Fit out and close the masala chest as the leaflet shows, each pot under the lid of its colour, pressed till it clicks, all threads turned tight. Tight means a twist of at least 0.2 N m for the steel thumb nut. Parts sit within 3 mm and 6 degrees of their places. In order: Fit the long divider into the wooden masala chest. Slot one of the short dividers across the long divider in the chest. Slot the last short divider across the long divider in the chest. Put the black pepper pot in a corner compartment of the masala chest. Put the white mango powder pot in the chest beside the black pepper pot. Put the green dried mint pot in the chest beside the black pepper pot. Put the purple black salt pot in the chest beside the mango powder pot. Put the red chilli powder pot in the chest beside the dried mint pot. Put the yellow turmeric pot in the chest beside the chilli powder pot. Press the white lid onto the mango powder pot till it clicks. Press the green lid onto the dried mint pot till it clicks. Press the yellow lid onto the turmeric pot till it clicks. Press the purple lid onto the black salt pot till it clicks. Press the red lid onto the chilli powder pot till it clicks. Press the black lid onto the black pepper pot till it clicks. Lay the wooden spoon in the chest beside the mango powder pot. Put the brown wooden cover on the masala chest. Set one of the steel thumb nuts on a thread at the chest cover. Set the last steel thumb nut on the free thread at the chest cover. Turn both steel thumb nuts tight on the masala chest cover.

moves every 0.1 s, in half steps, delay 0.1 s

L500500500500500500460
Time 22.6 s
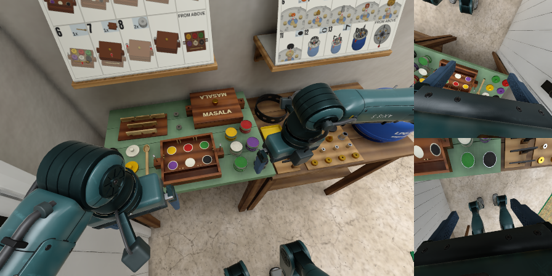C557 R543615303500600500595500531110e618569308 L466601271500600500405500469110e450546197

R510500499 L500500500500500500460
R524498496 L500500500500500500460
R550496493
R577496487
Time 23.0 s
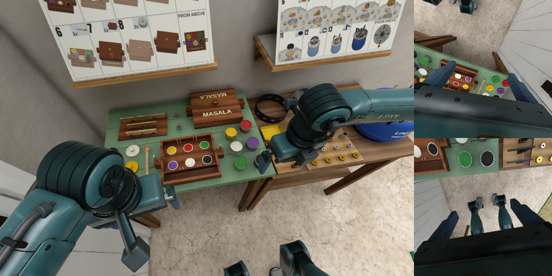C557 R547615303500600500595500531110e620569308 L466601271500600500405500469110e450546197

R597496484
R605494482 L500500500500500500460
R609494483 L500500500500500500460
R611494482e609506466 L500500500500500500465
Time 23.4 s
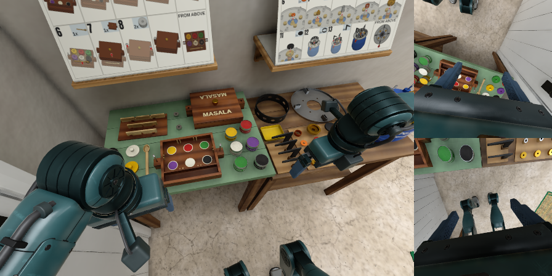C557 R568613299500600500595500531110e639571307 L466601271500600500405500469081e450546197

R609494483
R603494483
R581496486
R556498491
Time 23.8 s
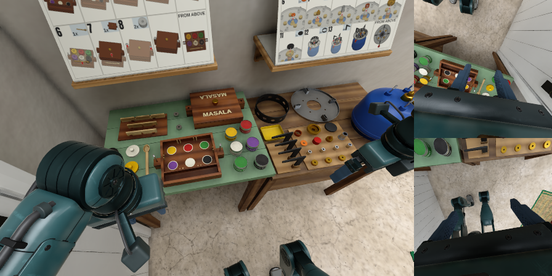C557 R590612296500600501595500530110e662573298 L466601271500600500405500469050e450546197

R528498497
R510498499
R502500499
hold
hold
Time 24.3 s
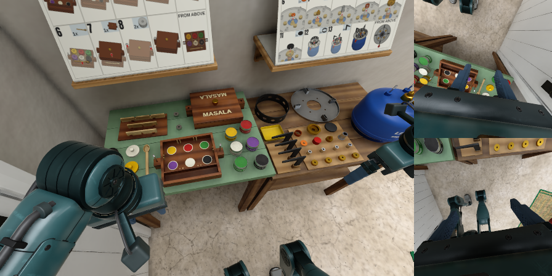C557 R596612295500600500595500531110e669575294 L466601271500600500405500469050e450546197

hold
L498500499
L495498495
L490498492502498499500e498500486
L487498489e499502482
L484498486502498499500e498506478
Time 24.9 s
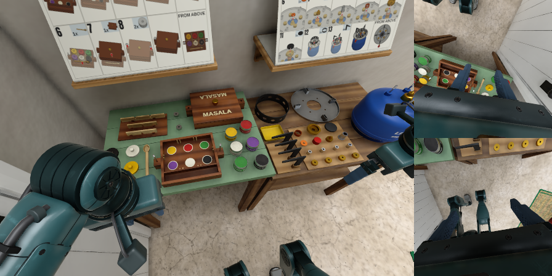C557 R596612295500600500595500531110e669575294 L464601270500600501405500469050e449546196

L481498482503496497500e497508474
L480498480503496497500e496510470
L480500479503498497500e496514468
L477502477505498497500e494518464
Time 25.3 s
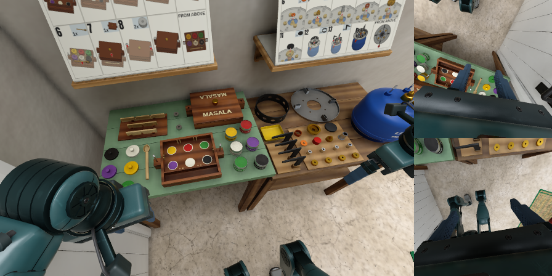C557 R596612295500600500595500531110e669575294 L460600266501600503406502467050e449548190

L479504475505498495500e494520462
L481506474504498493500e494524462
L481508474506500492500e494530462
L483512476506500492500e494532462
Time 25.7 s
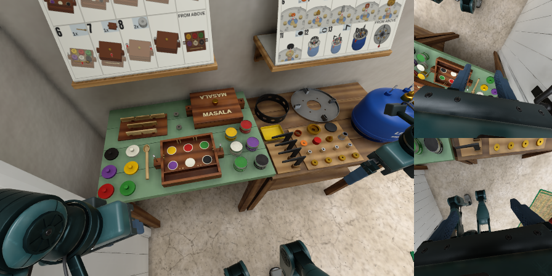C557 R596612295500600500595500531110e669575294 L456601261506600507406508465050e447553182

L487516476506502490500e493534467
L494518479508506490500e493540467
L500520484508508490500
L503522489507508488500
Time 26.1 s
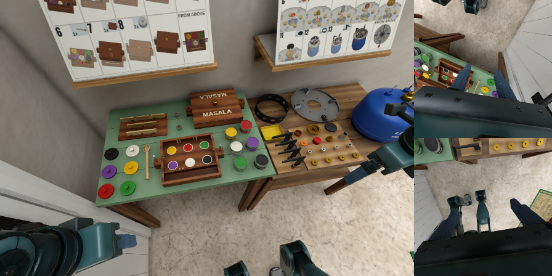C557 R596612295500600500595500531110e669575294 L453604255513598513407517468050e446561174

L509524494507512488500e490548484
L516526498509516487500e488554493
L521524503509518487500e487554499
L527522507508520490500e486554508
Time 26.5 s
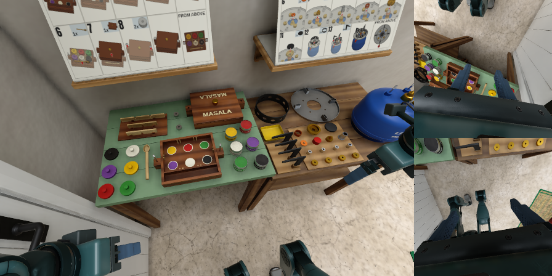C557 R596612295500600500595500531110e669575294 L455610254524596517406527478050e444572171

L532522512508524492500e485552514
L538520519510526491500e485546523
L541516520509528494500e487538528
L543512521509530495500e487530535
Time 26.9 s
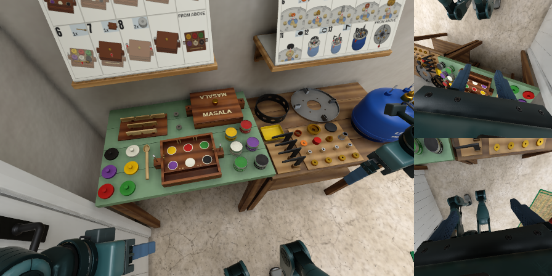C557 R596612295500600500595500531110e669575294 L462614256534592518406535497050e441583174

L547510522510532497500e488528539
L547506522508532500500e487526543
Re501496498 L547502520507534502500e490512546
Re501498498 L547500520507534504500e492502546
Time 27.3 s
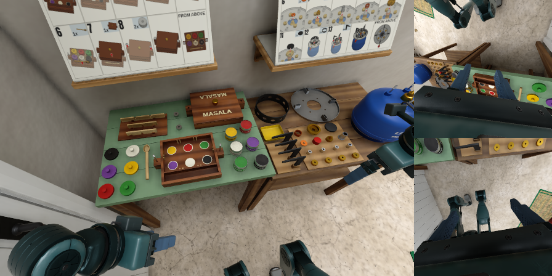C557 R596612295500600500595500531110e669575294 L472617261540590515409536521050e438589182

Re498500499 L549498520508538508500e493496552
L546496519507538511500e496490553
Re499496498 L539494514505532511500e496482547
L534496510504530514500e499478542
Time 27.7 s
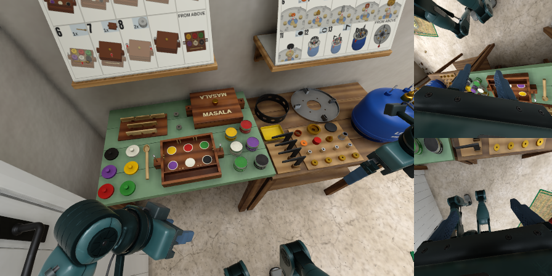C557 R596612295500600500595500530110e669574294 L482616266538592510416530546050e436589193

L529494507504530515500e500476539
L522494506504528515500e503468534
L518496504502524516500e503466528
L515494502500522516500e506464529
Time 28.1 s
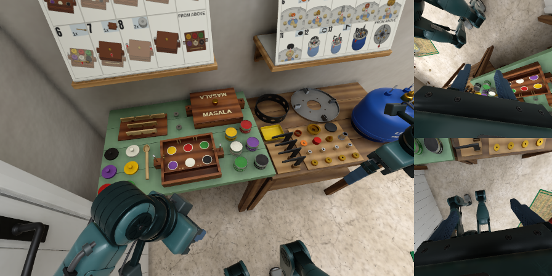C557 R596612295500600500595500530110e669574293 L488615267530595505426520564050e437583202

L511494501500520516500e506464523
L506494498500518516500e507466519
L501494498500516516500e508466514
L500496500500514515500e508470512
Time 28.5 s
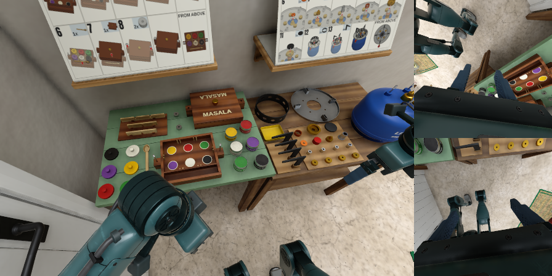C557 R596612295500600500595500531110e669574293 L490614268518598501435511575050e438575207

L500496500502512514500e509470510
L498494499501510512500
L497494497499508511500e507474504
L498496499499506511500
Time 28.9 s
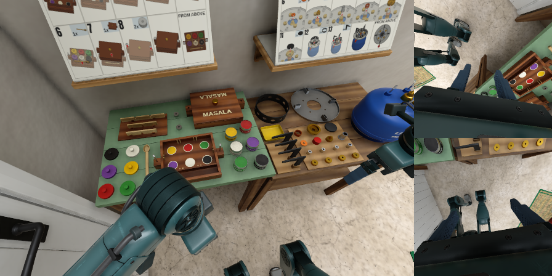C557 R596612295500600500595500531110e669574293 L490613267507600501441504581050e440569209

L498496499500506508500e507480502
L498498499500504506500
L498498499
L498500501501502502500
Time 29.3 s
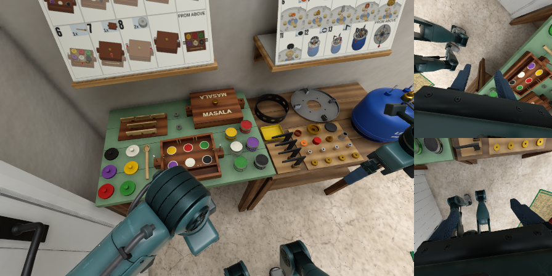C557 R596612295500600500595500531110e669574293 L490612267501600500445500583050e441565210

hold
L500500500500500500500
hold
hold
R500502500e501510502 L500502500
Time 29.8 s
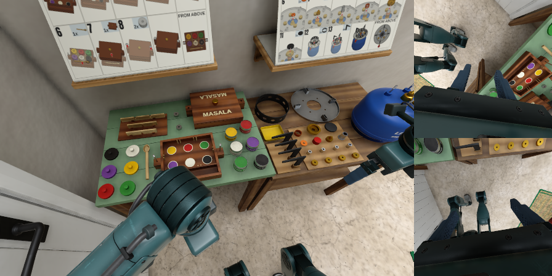C557 R596612295500600500595500531110e669574293 L490612267500600500445500584050e441565210

R500512500e501520502 L500512500e501508498
R500528500e500530500 L500526500e501522498
R500540500e502540499 L500540500e500538500
R500552500e502548499 L500552500e498546501
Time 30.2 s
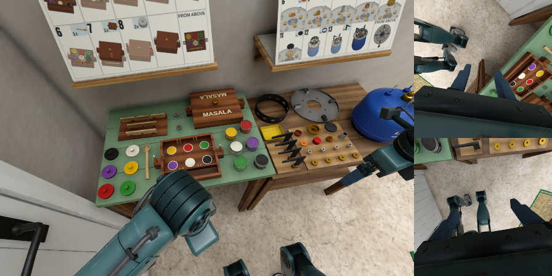C557 R596616295500600500595500531110e669578294 L490616267500600500445500584050e441567210

R500554500e504548499 L500554500e498546501
R500544500e502544499 L500546500e500542500
R500540500e502542499 L500540500e500542500
R500540500e500542500 L500538500e500542500
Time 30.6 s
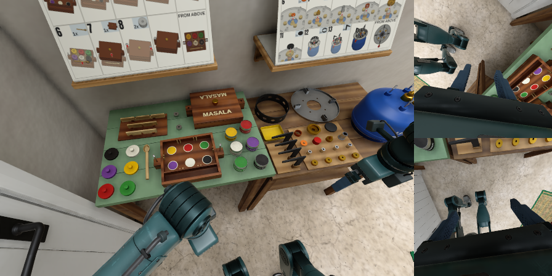C557 R596627295500600500595500531110e669588294 L490627267500600500445500584050e441577210

R500542500e502542499 L500542500e500542500
R500540500e502542499 L500542500e500542500
R500532500e500538500 L500534500e502538499
R500518500e500526500 L500518500e502526499
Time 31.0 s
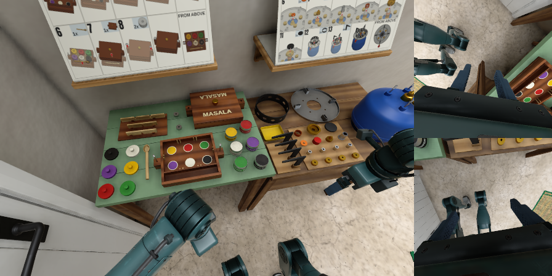C557 R596636295500600500595500530110e669597294 L490636267500600500445500584050e441586210

L500504500
hold
hold
hold
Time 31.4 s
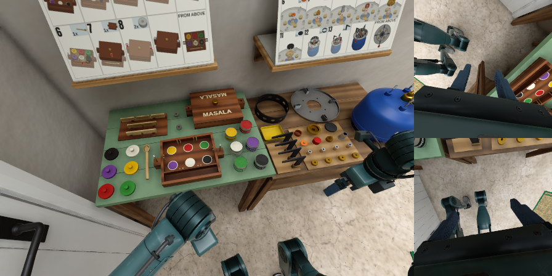C557 R596637295500600500595500531110e669600294 L490637267500600500445500584050e441589210

hold
B504500497
B516499488
B531498476
B544497465
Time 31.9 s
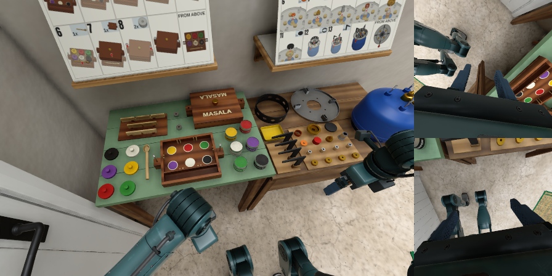C557 R597637297500600500596500529110e670600295 L490637270500600500447500585050e441589214

B553496458
B558496454
B557496455
B551496459
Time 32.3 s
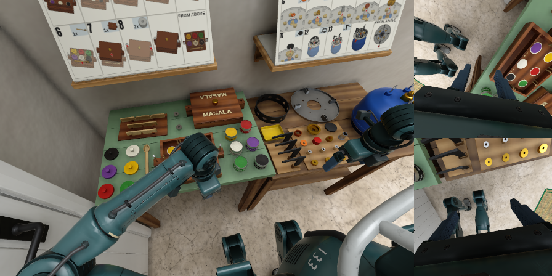C557 R603637315500600500598500517110e675600304 L494637301500600500457500590050e438589251

B542497466
B529498476
B514499488
hold
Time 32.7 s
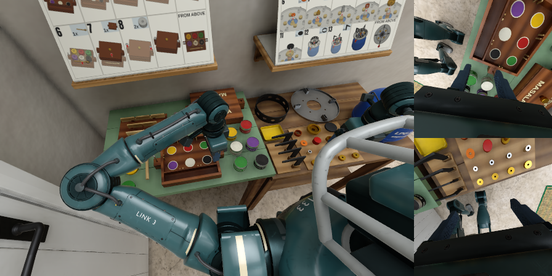C557 R611637330500600500600500507110e681600311 L500637328500600500467500594050e440589284

hold
hold
hold
hold
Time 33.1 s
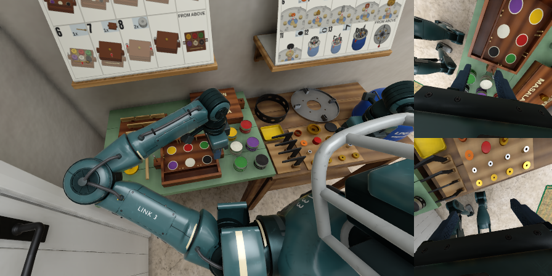C557 R611637330500600500600500507110e682600311 L501637328500600500467500594050e440589285

L494482502499500502473
L483466505498502507500
L452478515496504516500
L419502524493506527500
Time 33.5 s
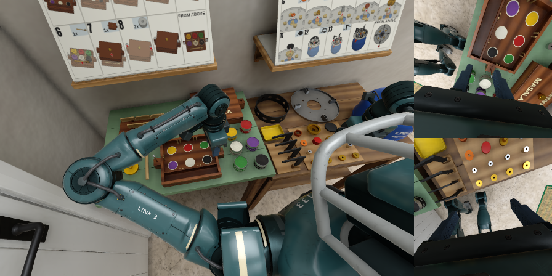C557 R611637330500600500600500507110e682600311 L499634329498600499468500595040e441588285

L404520528492506533500
L400528529493506535500e498506501
L400532529493506535500
L401532531493506535500
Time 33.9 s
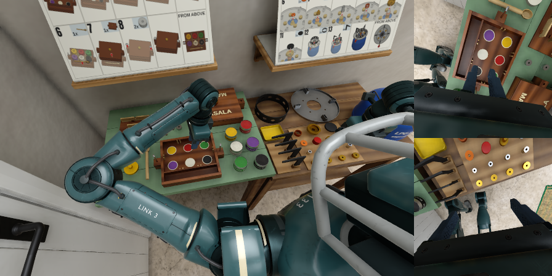C557 R611637330500600500600500507110e682600311 L480636335476597494472499596023e440590285

L401532531493506535500
L401530531493506535500
L401528531495508536500e502506508
L401530533495508536500e502504508
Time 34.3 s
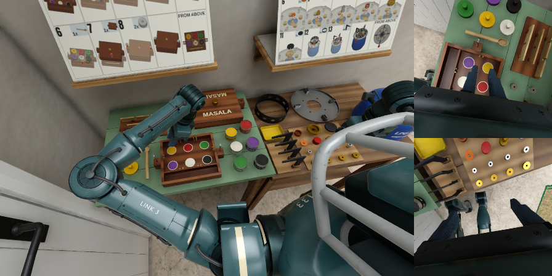C557 R611637330500600500600500507110e682600311 L459643341452587490476498597023e440593286

L402528537497506534500e503508512
L405530540496506530500e504510515
L412528551498506523500
L422528563501506512500
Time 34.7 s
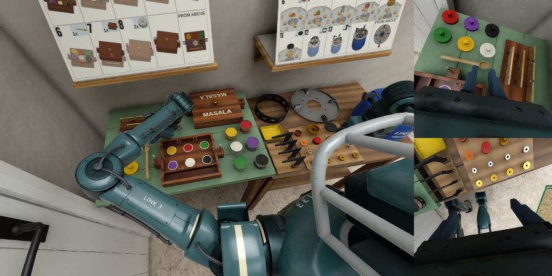C557 R611637330500600500600500506110e682600311 L437649348432573489481497598023e441595289

L434526576502508499500
L446524585503506489500e517526541
L465522592506506478500e524526550
L478522595506504469500e535520555
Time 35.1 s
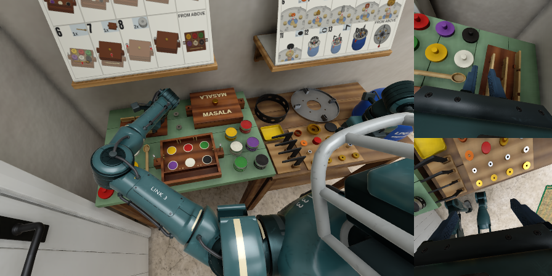C557 R611637330500600500600500506110e682600311 L423654364431572492485497599023e444598297

L487514590508504467500e543516561
L493514583508504469500
L497514565506504476500
L497516544504504482500
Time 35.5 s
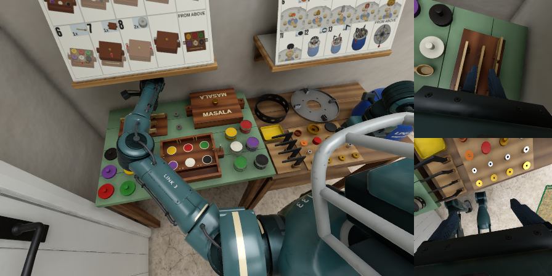C557 R611637330500600500600500506110e682600311 L419658382449586496486496599023e453603310

L499510525504502491500
L500504508
hold
hold
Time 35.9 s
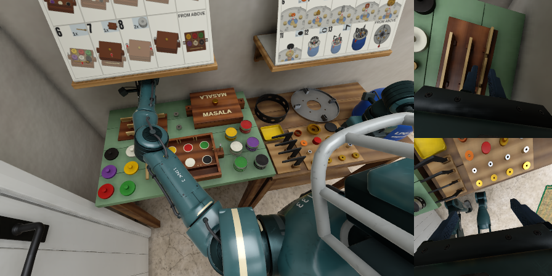C557 R611637330500600500600500506110e682600311 L419660388457590498487495599023e459606316

L497508505
L496518507
L497524505
L497524503
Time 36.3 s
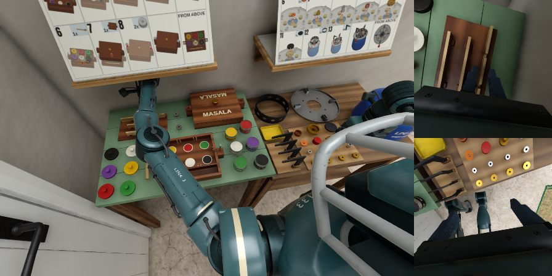C557 R611637330500600500600500506110e682600311 L418662389456590499487495599023e460608317

L499522502
L501520502
hold
L500504500
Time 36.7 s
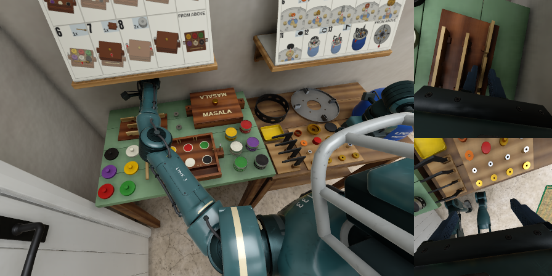C557 R611637330500600500600500507110e682600311 L418667389456590499487495599023e460610318

L500500500500500500477
hold
hold
L500500500
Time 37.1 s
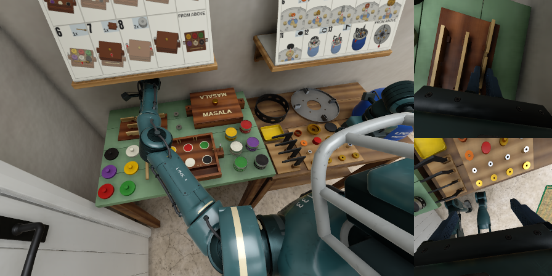C557 R611637330500600500600500506110e682600311 L418667389456590499487495599009e460611318

hold
hold
hold
hold
L500486500
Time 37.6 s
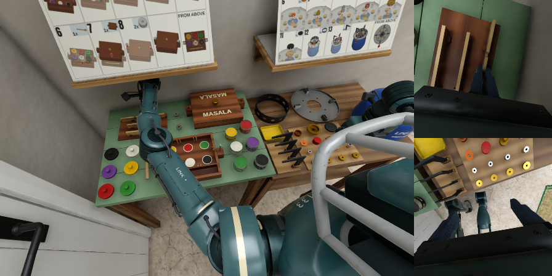C557 R611637330500600500600500506110e682600311 L418667389456590499487495599005e460611318

L498470494
L488458470
L474458443
L463472417e423468415
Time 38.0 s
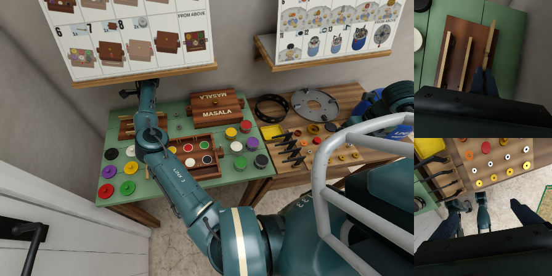C557 R611637330500600500600500506110e682600311 L417662387456590499487495599005e457607314

L461490403e426476404
L466498395498498499500
L476498395
L506496399498498501500
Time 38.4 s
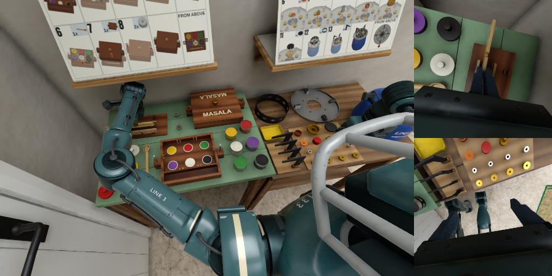C557 R611637330500600500600500506110e682600311 L409658367456590499487495599005e441602293

L539496409
L573494435496498499500
L597494459
L608496477496498499500
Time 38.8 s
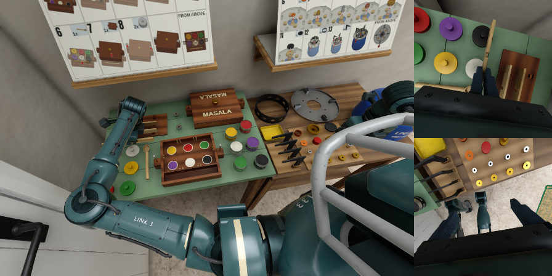C557 R611637330500600500600500506110e682600311 L417657348456590498486496599005e433606275

L610496485e508484521
L612496486496498499500e513476534
L613496488
L611498489498498499500
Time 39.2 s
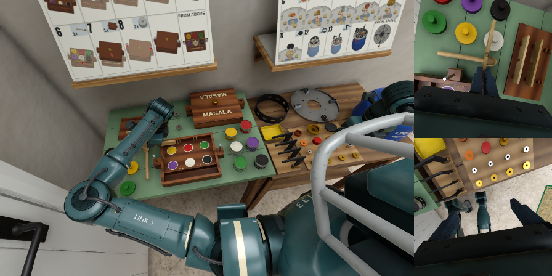C557 R611637330500600500600500507110e682600311 L440656344456590496485497599005e434603278

L611496489498498499500
L611496489496498499500
L605500488e535474561
L575512492498498499500
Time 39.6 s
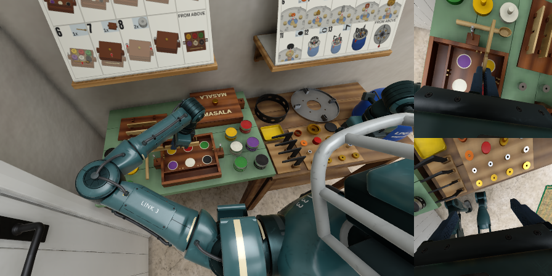C557 R611637330500600500600500506110e682600311 L464655342456590494484499599005e439599289

L543522497
L518520499
L506508500499500498500
hold
